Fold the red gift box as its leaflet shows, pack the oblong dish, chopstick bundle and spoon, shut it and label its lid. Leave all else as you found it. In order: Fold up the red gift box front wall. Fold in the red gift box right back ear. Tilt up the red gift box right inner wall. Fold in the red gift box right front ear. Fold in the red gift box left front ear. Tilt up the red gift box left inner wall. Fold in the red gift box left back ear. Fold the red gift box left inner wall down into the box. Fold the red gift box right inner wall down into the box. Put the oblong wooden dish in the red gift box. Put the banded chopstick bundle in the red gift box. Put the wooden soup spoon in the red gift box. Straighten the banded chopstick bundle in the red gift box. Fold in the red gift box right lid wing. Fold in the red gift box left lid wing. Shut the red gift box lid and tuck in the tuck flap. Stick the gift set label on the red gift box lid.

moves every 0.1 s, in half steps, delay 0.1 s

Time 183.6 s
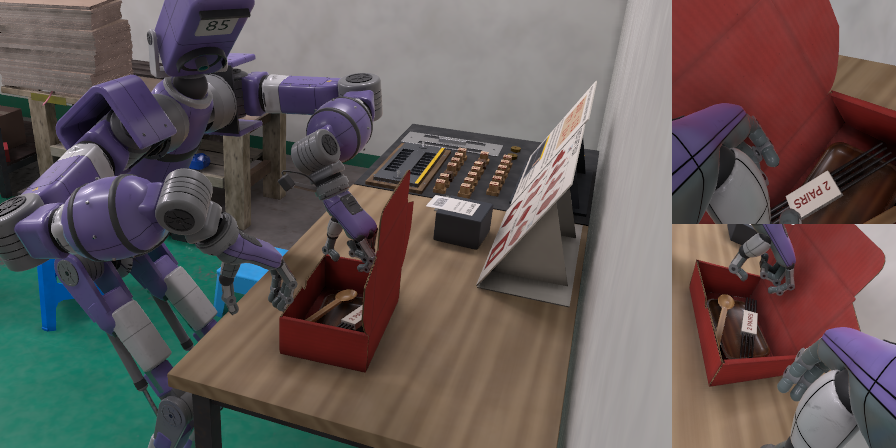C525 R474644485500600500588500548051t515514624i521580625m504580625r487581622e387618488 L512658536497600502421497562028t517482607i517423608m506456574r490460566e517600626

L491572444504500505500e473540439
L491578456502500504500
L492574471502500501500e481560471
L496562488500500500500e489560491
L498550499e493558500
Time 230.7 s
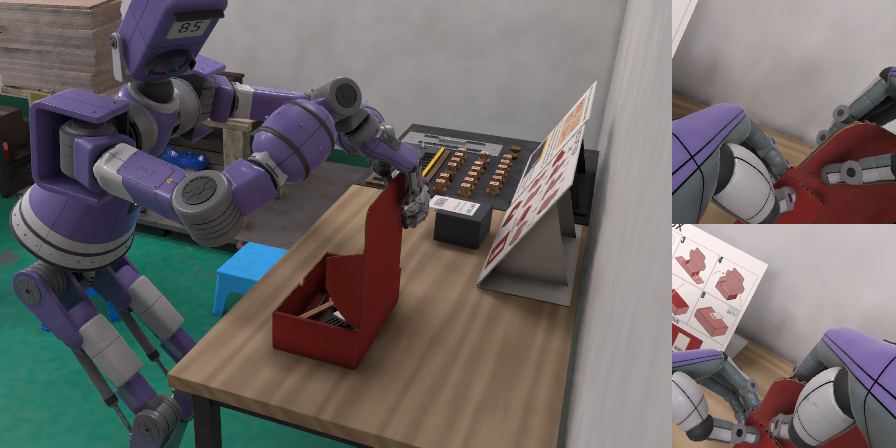C525 R535624551510598519597495475001t514540624i519556626m503555626r487553622e455613503 L535635555470540413405490528000t515456621i520443624m505440624r488438621e493621671

R499500502t501494500i500505499m500507499r500507500
Rt500493500i501507499m500509499r500508499
Rt500494501i501507500m501506500r500508500 Li499515494m500509496
Ri502503501r500504500
R501498498t500495500i501502500m500502500r500504500
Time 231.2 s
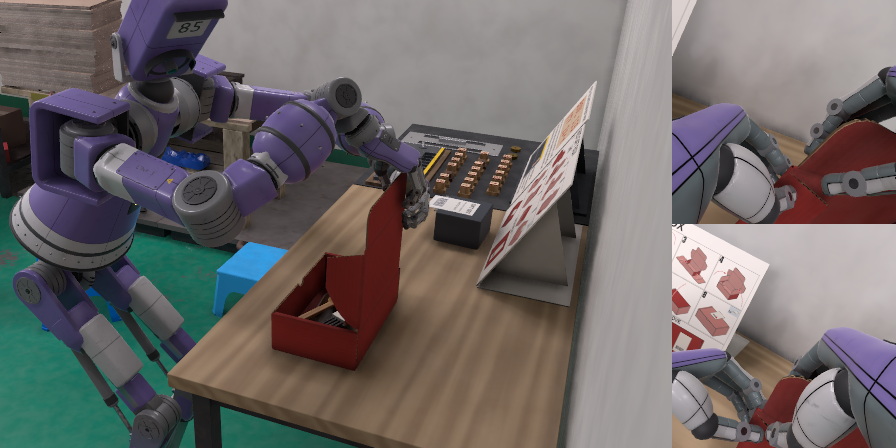C525 R534625551510598519597495475016t514533624i520564625m503564625r487562621e455613503 L535635555470540413405490528000t516455621i522442624m505440625r488437621e493621671

R513486492501506496500t501492500i501505500m500506500r500507500 L507502497
R523474484500510493500t500497500i500501500m500502500r500502500 L515504495
R520466484501508491500t500495500i500505500m500505500r500505500 L518506495
R514460490499506490500t500497500i500502500m500503500r500503500 L515508495t502482491i498513495m500508497r499500500
R505456496498502489500t500495500i500505500m500505500r500505500 L509508497t501486494i498511496m500506498r499499501
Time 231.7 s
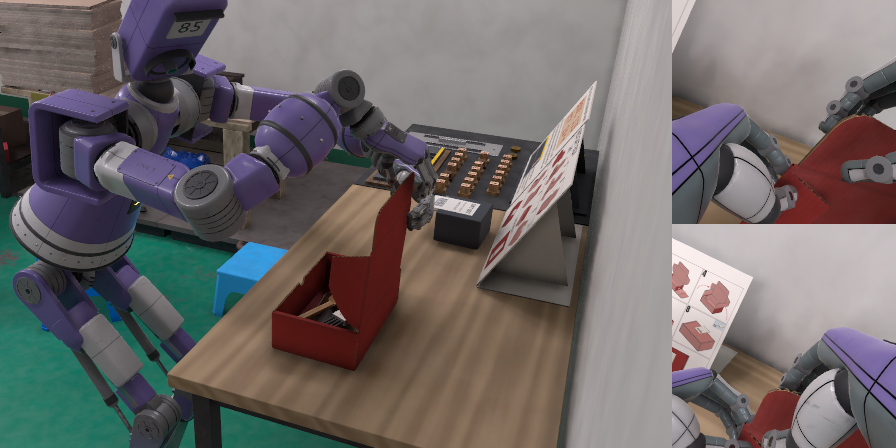C525 R538619548516597519595490470029t515525624i521569625m504569625r487569621e456611503 L538636554470540413405490528000t517456621i522442625m505441624r488439621e494622669

R500454500499500490500t500498500i500502500m500502500r500502500 Lt501483492i498513495m500507497r500501500
R500456500499500490500t500496500i500504500m500504500r500504500 Lt501480491i499515494r501503499
R503460499498500489500m500502500r500502500 Lt502479489i499516493m500508496
R519474493496498488500m500502500r500503500 Lt502479489
R538484486497498486500i500501500 Lm500509496
